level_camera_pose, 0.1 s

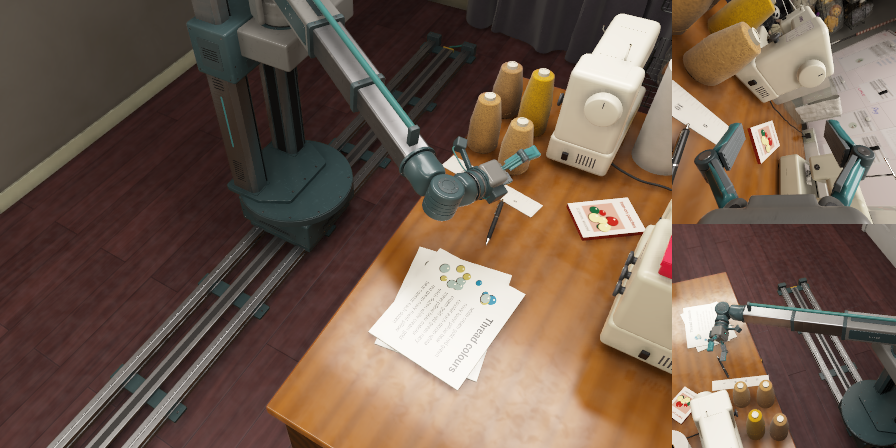R 352 910 940, 82 17 54, 34 -91 -23, 96. Camera 1836, -4 75 66, 100 5 0
R588727485582517554534409477096

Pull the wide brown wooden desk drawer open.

R569733476589525537541420455096
